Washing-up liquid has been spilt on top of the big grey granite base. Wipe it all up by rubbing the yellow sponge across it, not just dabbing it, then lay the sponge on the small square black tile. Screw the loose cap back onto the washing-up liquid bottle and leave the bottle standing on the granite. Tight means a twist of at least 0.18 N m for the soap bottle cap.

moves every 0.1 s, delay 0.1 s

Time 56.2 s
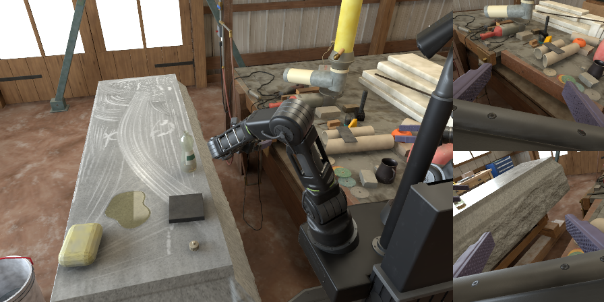C534 R670673536417524550553510584110e708611434 L529674534555532578579511440110e540602433

hold
L497500498500499500500
L492499494499497499500
L482499488498494497500
L472500481498490496500
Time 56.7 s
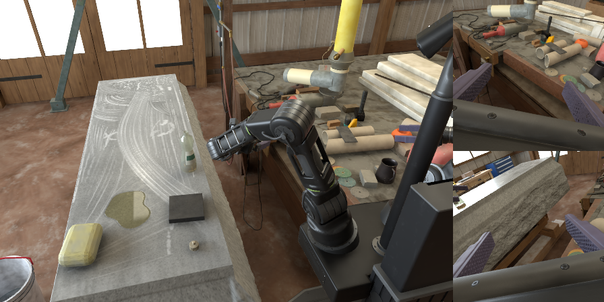C534 R670673536417524550553510584110e708611434 L525674531551532580582509444110e540602431

L462500476497487496500
L456499472496485495500
L453500470496483494500
L451500469497483494500
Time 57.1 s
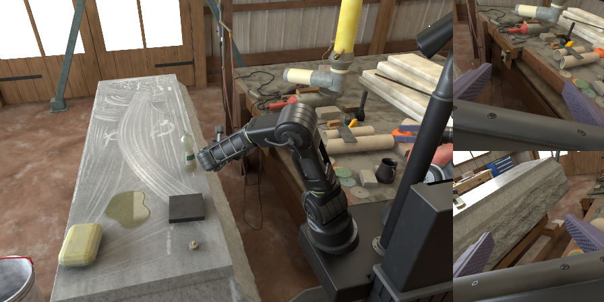C534 R670673536417524550553510584110e708611434 L506674519534533588593499464110e542602425

L451500470497483495500
L452501470497483495500
L452501469497483495500
L452501469497483494500
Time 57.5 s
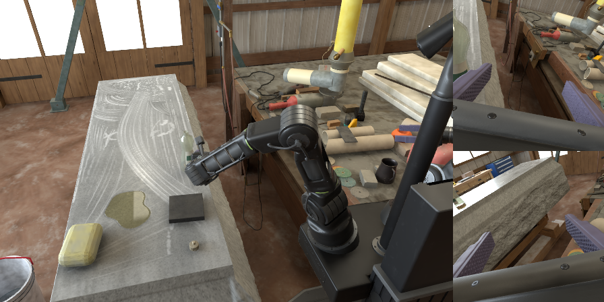C534 R670673536417524550553510584110e708611434 L485674505514535593599490489110e542602424

L451502470497482494500
L451502470497482495500
L451502469498482496500
L451502468498482495500
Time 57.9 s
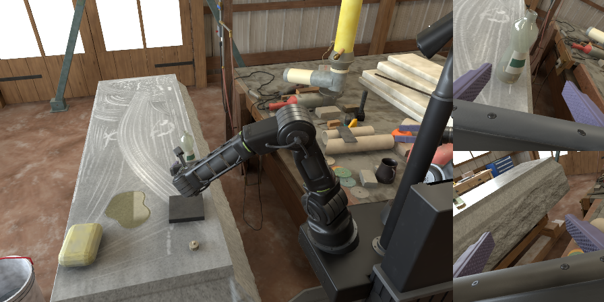C534 R670673536417524550553510584110e708611434 L463675491491538592597482517110e539603428

L451502468498482495500
L451501469498481496500
L451501469497481496500
L451501468497481495500
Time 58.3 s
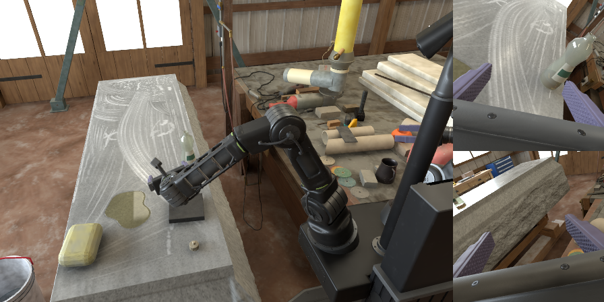C534 R670673536417524550553510584110e708611434 L441675476470543585587475543110e534605433

L451501467498480496500
L451500467498480497500
L451500467498481496500
L452500467499481496500
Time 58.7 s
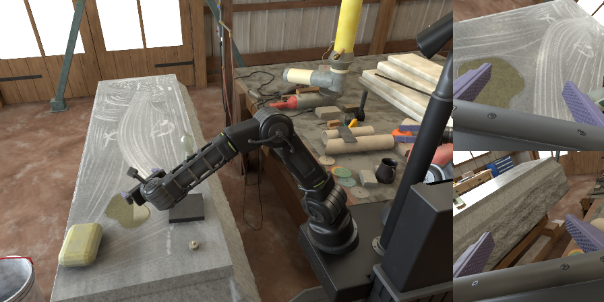C534 R670673536417524550553510584110e708611434 L419676461450548572569471567110e526610439

L452500466499480497500e482515513
L453500465498479497500e482517512
L453501465498479497500e481519510
L453503464499478498500e480522507
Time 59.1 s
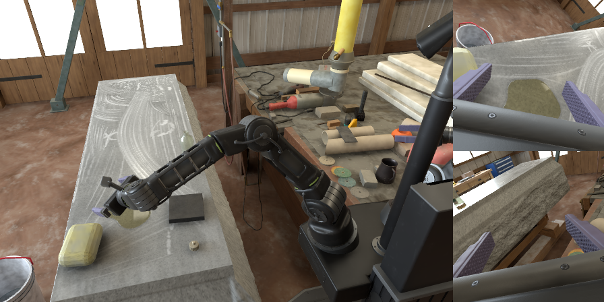C534 R670673536417524550553510584110e708611434 L396676443433554551540469586110e517618444

L454506464499478498500e480524506
L455509465500477498500e478528505
L458510467500477498500
L464512472500480499500
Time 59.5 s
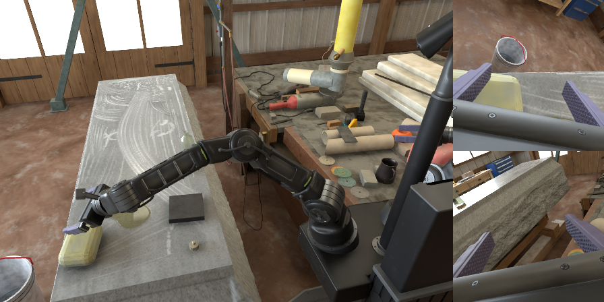C534 R670673536417524550553510584110e708611434 L379680429423557529512468594110e507631445

L473510479500484500500
L483508487500489500500
L491504494500494500500
hold
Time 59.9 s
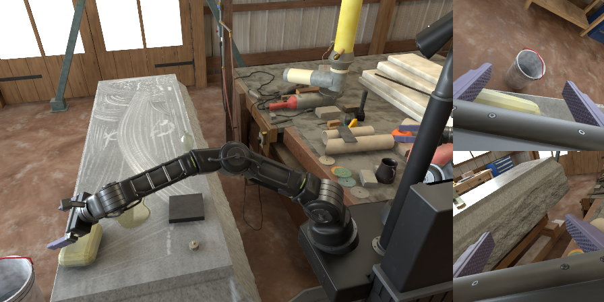C534 R670673536417524550553510584110e708611434 L370684422420558516496468595110e502639444

L500499500500499501500
hold
hold
L499501501
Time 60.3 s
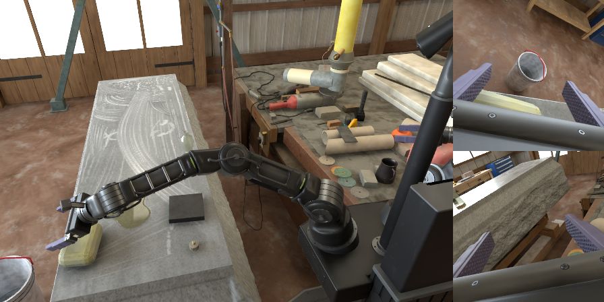C534 R670673536417524550553510584110e708611434 L370684422420557515495468595110e502639445

L496504501
L492510502
L488515503500500499500
L493515502500501499500
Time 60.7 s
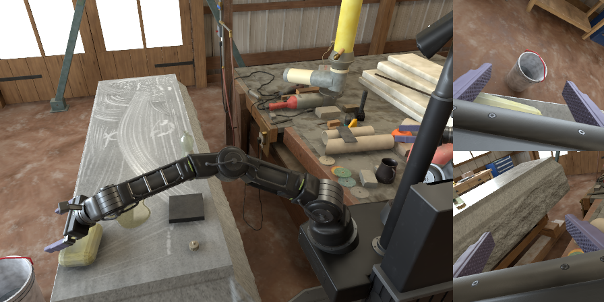C534 R670673536417524550553510584110e708611434 L366689423420558515495468595110e499645442

L504511499500501499500
L516505496500501499500
R502500500 L525500495499502498500
L529499494499503498500e512477509
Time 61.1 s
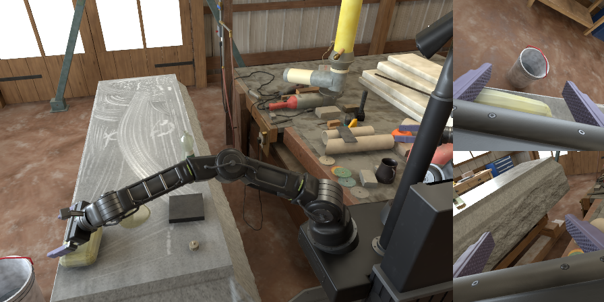C534 R670673536417524550553510584110e708611434 L371692421422560517496469595110e502640444

L530500493500503497500e513478506
L531500494500503497500e513478504
L531500496499503497500
L531500500499503497500
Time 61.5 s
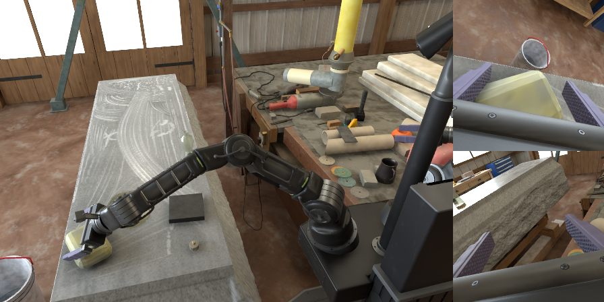C534 R670673536417524550553510584110e708611433 L385692419424562520499470595110e508630447

L531499503499503497500
L530498505499504497500
L527496506499503497500
L518492505498503497500
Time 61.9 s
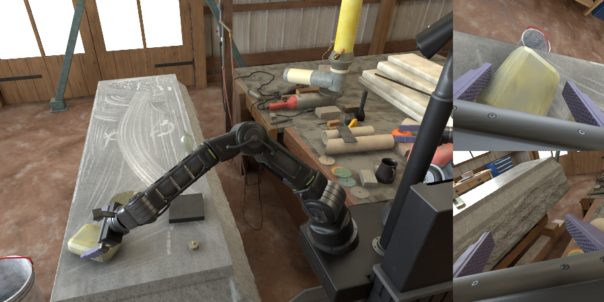C534 R670673536417524550553510584110e708611433 L397692421427565522503471596110e516620447

L507487504497504498500
L500487502494507500500
L497490500489511502500
L495493500487513503500
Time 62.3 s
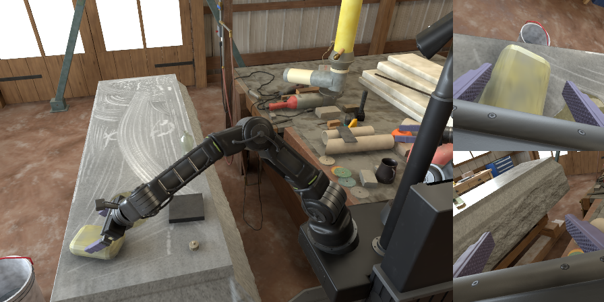C534 R670673536417524550553510584110e708611433 L398687422430568523516484597110e517619447

L495494500486514503500
L496496501488512502500e494506503
L498497501492508502500e495505503
L499498500496505501500
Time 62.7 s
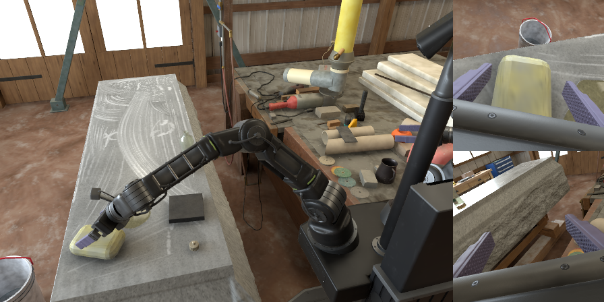C534 R670673536417524550553510584110e708611434 L396686422432569523531499595110e515621447

L500499500
hold
hold
hold
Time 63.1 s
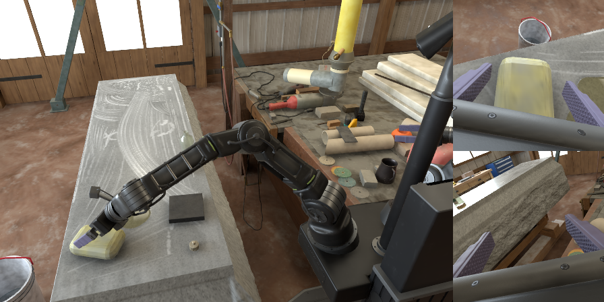C534 R670673536417524550553510584110e708611434 L396686422432570524532500595110e514621447

hold
hold
L501498500
hold
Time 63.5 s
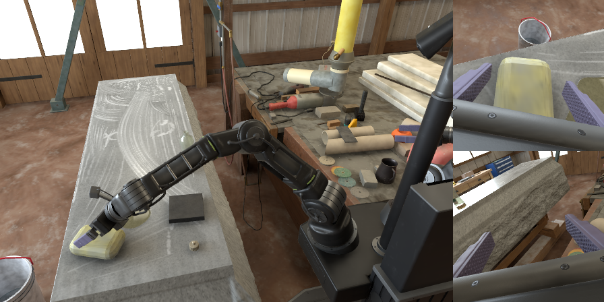C534 R670673536417524550553510584110e708611434 L396685422432570524532500595110e515621447

hold
L501499501
L502500501499498500500
L502502500499495500500
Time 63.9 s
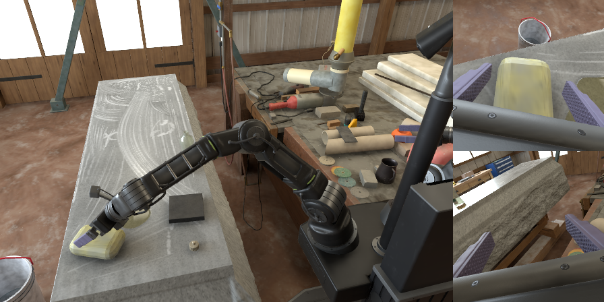C534 R670673536417524550553510584110e708611434 L396685422432570522531500595110e515621448

L502506500500492500500
L502510500500491500500
L500517501499493500500
L498522501499495500460
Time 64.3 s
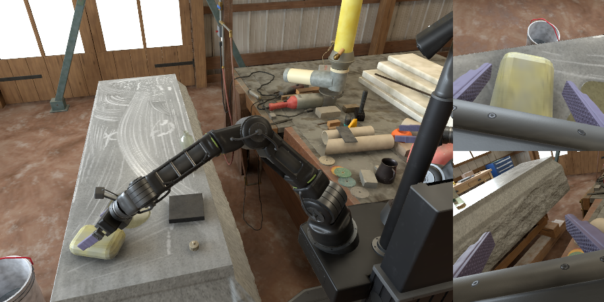C534 R670673536417524550553510584110e708611434 L397690423430570514520500598110e516620451

L497522501500497500460
L499519501500499500460
L500513500
L500506500500500501460
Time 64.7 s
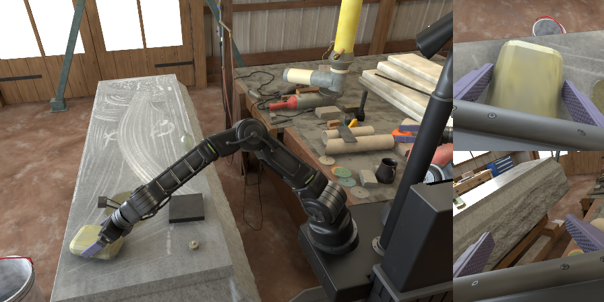C534 R670673536417524550553510584110e708611434 L396699423429570512518501598092e514623452

L501502500500500500490
L501501501500500500490
L500501501500501500490
L500500501500501500490
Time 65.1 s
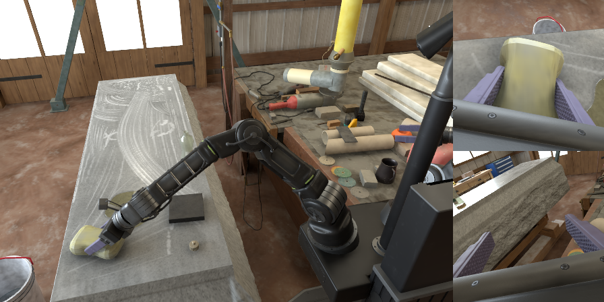C534 R670673536417524550553510584110e708611434 L396699423429569512518501598067e514623452

hold
L501500501500500500490
L501501500
hold
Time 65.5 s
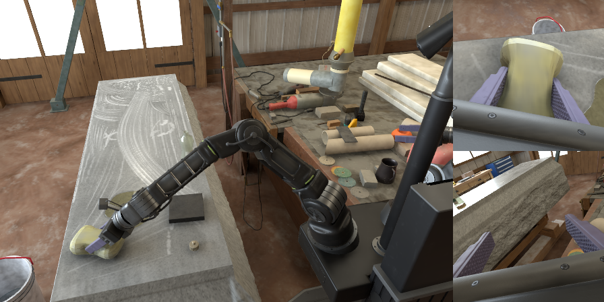C534 R670673536417524550553510584110e708611434 L396699423429569512518501598062e514623452

hold
hold
hold
L500499500500500500503
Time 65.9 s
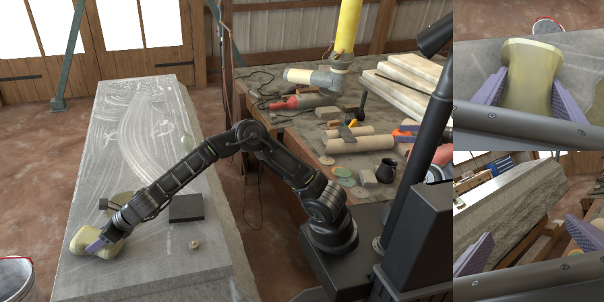C534 R670673536417524550553510584110e708611434 L396699423429569512518501598062e514623452

hold
hold
hold
hold
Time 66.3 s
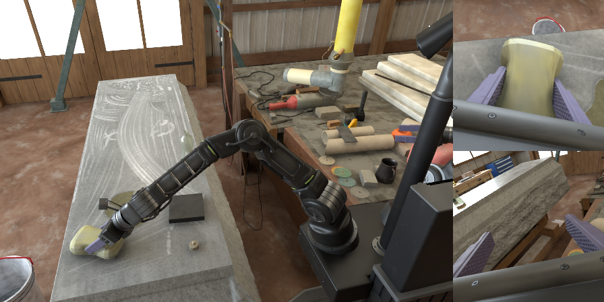C534 R670673536417524550553510584110e708611434 L396699423429569512518501598066e514623452

L501497500
L503493502
L510489507
L519489512
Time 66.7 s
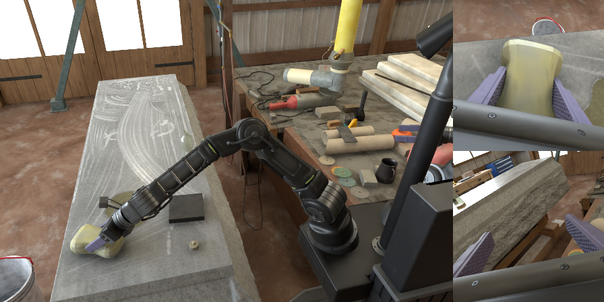C534 R670673536417524550553510584110e708611434 L398696425429569512518501598066e517620452

L529493517500501500500
L534499520500502500500
L528507517
L517512511
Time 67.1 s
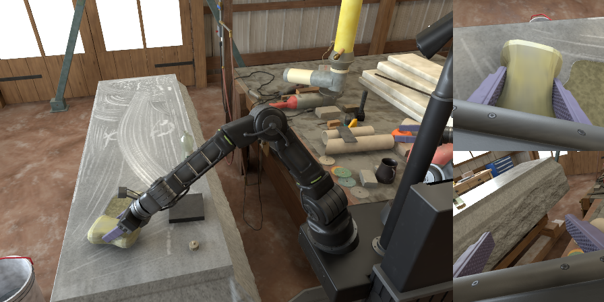C534 R670673536417524550553510584110e708611433 L410696432429569514520501598066e528609447

L508512505
L502508502
L501505501
hold
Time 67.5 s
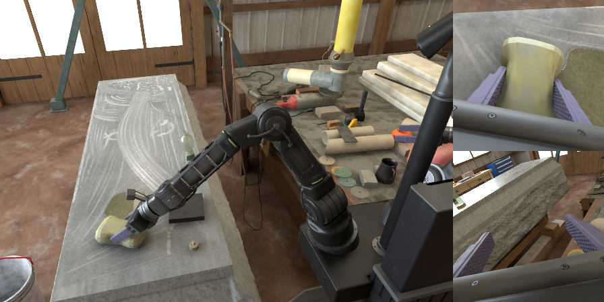C534 R670673536417524550553510584110e708611434 L412700433429569514520501598066e529609446

hold
hold
hold
L502503509500500499500
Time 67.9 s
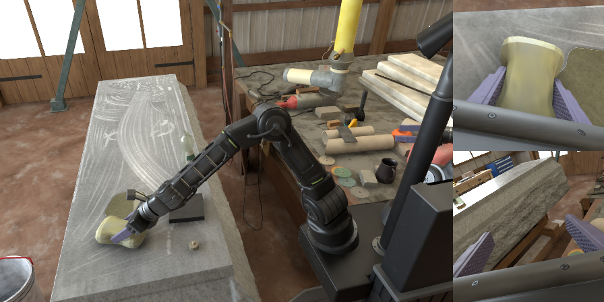C534 R670673536417524550553510584110e708611434 L412700433429569514520501598066e529609446

L503504520e502500508
L505503532500501499500e506498510
L507502542
L508502546
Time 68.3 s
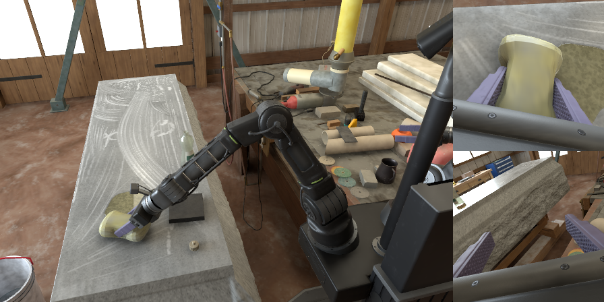C534 R670673536417524550553510584110e708611434 L414701444429569513520502598066e531608449

L508502546
L508501546
L508501546
L508500544
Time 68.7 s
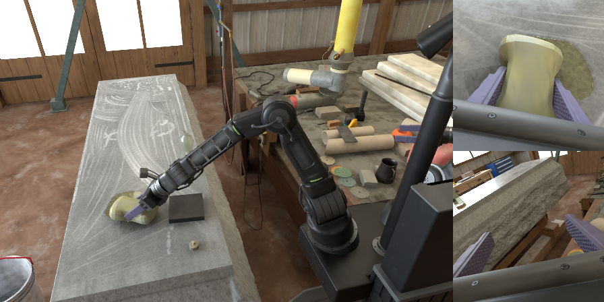C534 R670673536417524550553510584110e708611433 L417701463429570513520502598066e535607456

L508497542
L507492537
L506488532
L508490537
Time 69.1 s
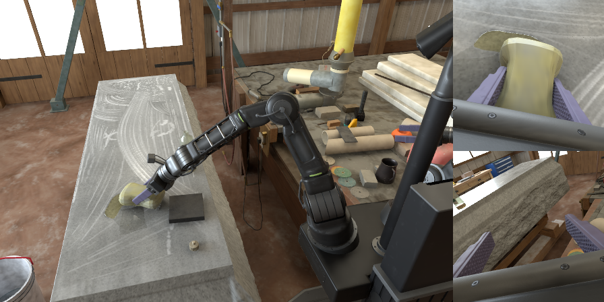C534 R670673536417524550553510584110e708611433 L420697481430570514520501598066e542610471

L510497542
L508506532
L504512516
L499510491
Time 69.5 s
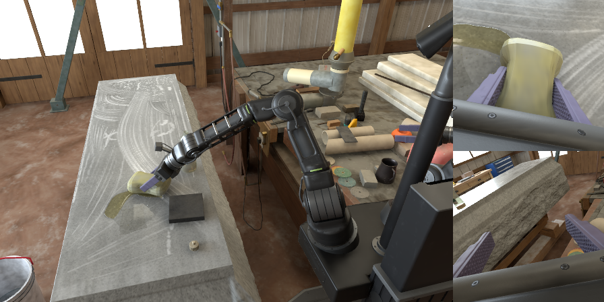C534 R670673536417524550553510584110e708611433 L422700493430570514520501598066e546615481

L495505471
L493503460
L493502456
L493501455e487490464
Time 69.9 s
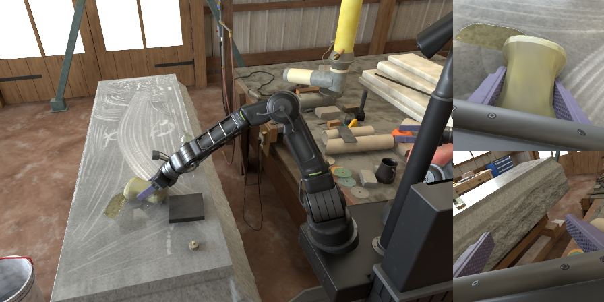C534 R670673536417524550553510584110e708611434 L420701476430570514521501598066e539608466

L493501454
L493501454
L493501454
L493501454
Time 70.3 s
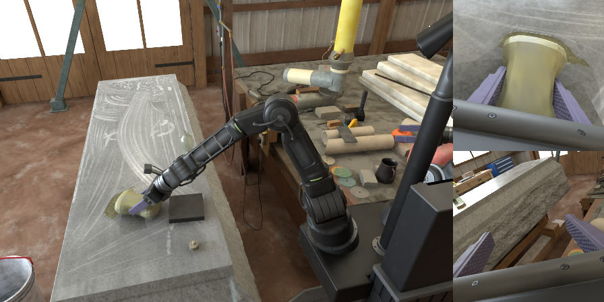C534 R670673536417524550553510584110e708611434 L417701460430570514521501598066e535606451

L493501455
L493500456
L493498458
L495492467
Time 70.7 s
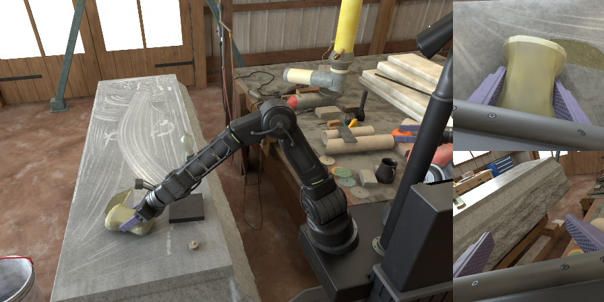C534 R670673536417524550553510584110e708611434 L414700442430570514521500598066e532607446

L497487478
L498491485
L498499486500500500497
L498508490500500500496
